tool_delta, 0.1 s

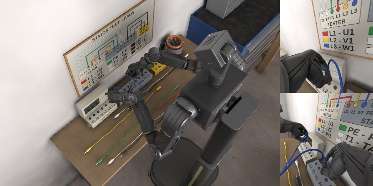R -44 1353 944, -22 85 -47, -97 -14 20, 1, tips 15 29 91, 15 48 93, 6 38 53, -9 36 47, -18 35 43. L -156 1352 833, -26 78 56, 96 21 16, 2, tips 14 -28 91, 15 -48 92, 5 -38 53, -9 -36 47, -18 -35 43. Base. Camera 2383, 0 85 53, 100 -1 0

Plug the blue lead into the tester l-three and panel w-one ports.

R512534518503519508499t503525481i505478483m500500500r500500500l500500500 L507487528495511484498t502486492i503514491m500500500r500500500l501501501 B500500500
